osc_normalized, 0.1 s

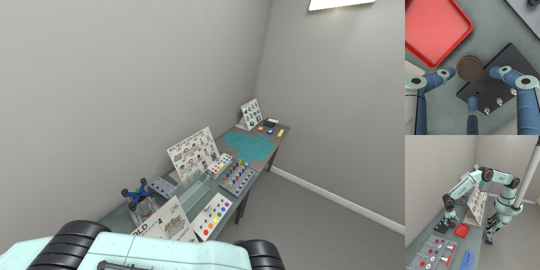R 481 450 68, 0 0 -100, 99 15 0, 64, tips 0 -40 147, 34 20 147, -35 20 147. Base. Camera 29 143 804, 57 -63 -53, -74 -67 0

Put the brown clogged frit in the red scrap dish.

[-0.012, 0.000, -0.049, -0.002, -0.032, 0.039, 0.10, 0.000, 0.000, 0.000, 0.000, 0.000, 0.000, 0.000, 0.000, 0.000, 0.000, 0.000, 0.000]
